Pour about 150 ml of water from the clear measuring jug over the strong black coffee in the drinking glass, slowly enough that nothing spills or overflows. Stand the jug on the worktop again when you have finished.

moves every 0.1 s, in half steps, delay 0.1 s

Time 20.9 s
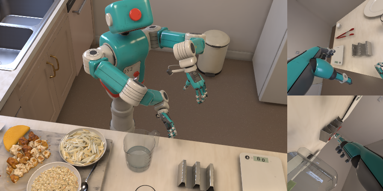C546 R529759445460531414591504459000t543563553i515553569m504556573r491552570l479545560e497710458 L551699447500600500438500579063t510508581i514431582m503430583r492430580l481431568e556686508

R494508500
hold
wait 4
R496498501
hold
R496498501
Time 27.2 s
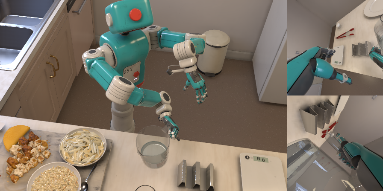C546 R534741426470545416594498465000t541565551i514531545m504530543r492529540l481528537e485696448 L551699447500600500438500579063t510508581i514431582m503430583r492430580l481431568e556686508

R524476464524494478500
R524478464524496478500
R523480466522496480500
R521482467518496484500
R520482468515498489500
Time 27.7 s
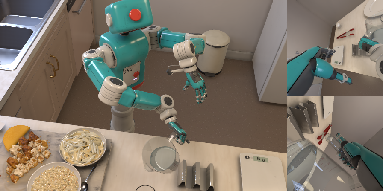C546 R541737417483566427594487467000t541564551i515531545m504530543r492528540l481528537e480695446 L551699447500600500438500579063t510508581i514431582m503430583r492430580l481431568e556686508

R517482474510498493500
R513484482504500496500
R507488490501500499500
hold
hold
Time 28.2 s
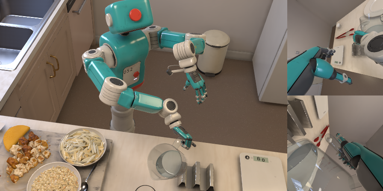C546 R544735411487571431593485467000t542564551i515531545m504530543r492528540l481528537e480695446 L551699447500600500438500579063t510508581i514431582m503430583r492430580l481431568e556686508

hold
hold
R497498506499500501500
hold
R498498507
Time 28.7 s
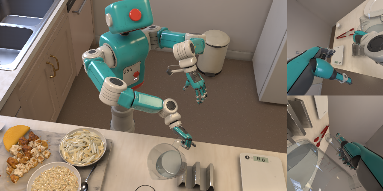C546 R544735411487570430593485467000t542564551i515530545m504530543r492528540l481528537e480695446 L551699447500600500438500579063t510508581i514431582m503430583r492430580l481431568e556686508

hold
hold
hold
R496496504500500500500
R494496503501500499500
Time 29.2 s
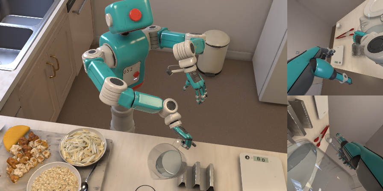C546 R544735412487571430593485467000t542564551i515530545m504530543r492528540l481528537e480695446 L551699447500600500438500579063t510508581i514431582m503430583r492430580l481431568e556686508

R494496500504500496500
R493496498507500493500
R492496497510500491500
R490496495512502489500
R489496494513502488500
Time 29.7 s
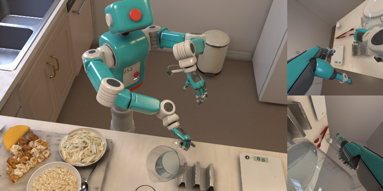C546 R543735410492577436592480465000t542564551i515530545m504530543r492528540l481528537e477695445 L551699447500600500438500579063t510508581i514431582m503430583r492430580l481431568e556686508

R489496494515500486500
R488496492515500486500
R488496492515500486500
R488496492513500488500
R488494492515500489500
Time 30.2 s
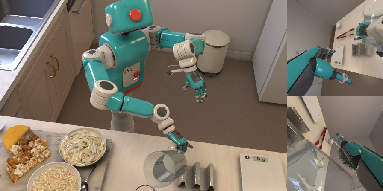C546 R540735407503585448588473461000t542564551i515530545m504530543r492528540l481528537e472697443 L550699447500600500438500579063t510508581i514431582m503430583r492430580l481431568e556686508

R489494494513500491500
R489494497510500491500
R492492500507500493500
R494492500504500496500
R497492503503500497500m500501495
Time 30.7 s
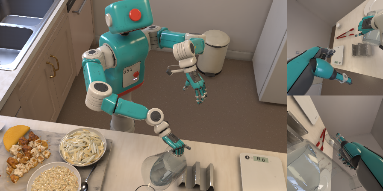C546 R539734405510589455586470459000t542564551i515530545m503530543r492528540l481528537e468697442 L550699447500600500438500579063t510508581i514431582m503430583r492430580l481431568e556686508

R497494506
R497494506501500501500
R497494506501500501500
hold
R498494504501500499500
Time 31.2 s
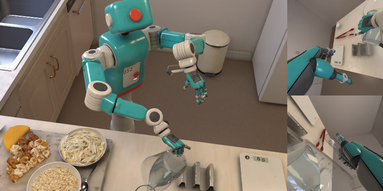C546 R539734405510589456586471459000t542564551i515530545m503530543r492528540l481528536e468697442 L550699447500600500438500579063t510508581i514431582m503430583r492430580l481431568e556686508

hold
hold
R497496506500500500500
R497494506
R497494506501500499500
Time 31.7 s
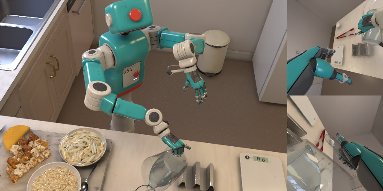C546 R539733405511590457586470458000t542564551i515530545m503530543r492528540l481528536e468697442 L550699447500600500438500579063t510508581i514431582m503430583r492430580l481431568e556686508

hold
R497496506
R497494506501500501500
R497494506
R497496506500500500500
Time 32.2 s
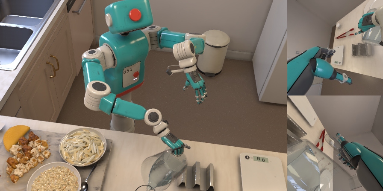C546 R538733405512590459586470458000t542564551i515530545m503530543r492528540l481528536e467696442 L550699447500600500438500579063t510508581i514431582m503430583r492430580l481431568e556686508

R498496504
R498494504501500499500
R497494506
hold
R497496506
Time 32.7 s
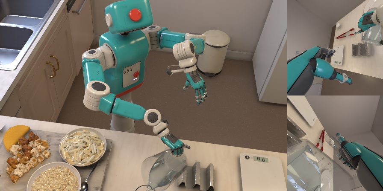C546 R538732405513590459585469458000t542564551i515530545m503530543r492528540l481528536e467696442 L550699447500600500438500579063t510508581i514431582m503430583r492430580l481431568e556686508

R498496504501500501500
R498494504503500500500
R497494506501500499500
hold
R497496506500500500500
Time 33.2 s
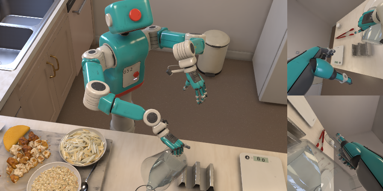C546 R538732404514591460585469457000t542564551i515530545m503530543r492528540l481528536e467696442 L550699447500600500438500579063t510508581i514431582m503430583r492430580l481431568e556686508

hold
R497494506501500499500
hold
R497496506
R498496504
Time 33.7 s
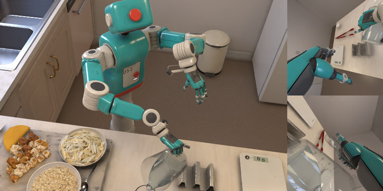C546 R538731404515591461585468457000t542564551i515530545m503530543r492528540l481528536e466696442 L550699447500600500438500579063t510508581i514431582m503430583r492430580l481431568e556686508

R498496504501500501500
R497494506503500500500
hold
R497496506
R497496506500500500500
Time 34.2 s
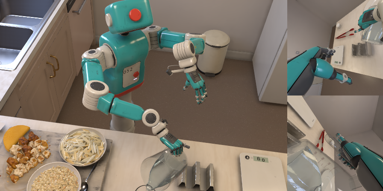C546 R538731404515592463584469457000t542564551i515530545m503530543r492528540l481528536e466696442 L550699447500600500438500579063t510508581i514431582m503430583r492430580l481431568e556686508

R497496506
R498494504501500499500
hold
R497494506
R497496506500500500500
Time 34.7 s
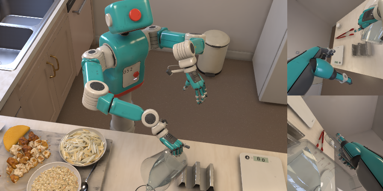C546 R537731403516592463584468456000t542564551i515530545m503530543r492528540l481528536e466696442 L550699447500600500438500579063t510508581i514431582m503430583r492430580l481431568e556686508

R497496506
hold
hold
hold
hold
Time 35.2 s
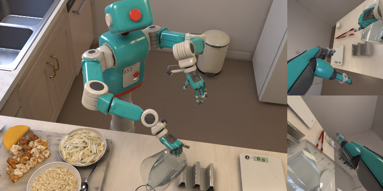C546 R537730403516592463584468456000t542564551i515530545m503530543r492528540l481528536e466696441 L550699447500600500438500579063t510508581i514431582m503430583r492430580l481431568e556686508

hold
R500496508
hold
R498498507500500500500
R498498507
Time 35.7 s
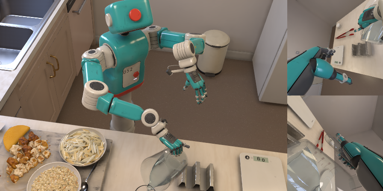C546 R537730404516592463584468456000t542564551i515530545m503530543r492528540l481528536e466696442 L550699447500600500438500579063t510508581i514431582m503430583r492430580l481431568e556686508

hold
hold
hold
hold
R497496506501500499500
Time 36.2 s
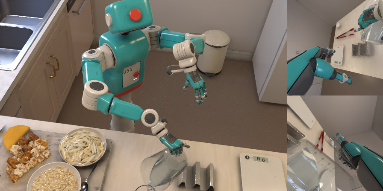C546 R537730404516592464584468456000t542564551i515530545m503530543r492528540l481528536e466696441 L550699447500600500438500579063t510508581i514431582m503430583r492430580l481431568e556686508

hold
R497496506
R498494504501500501500
hold
R497496506501500499500
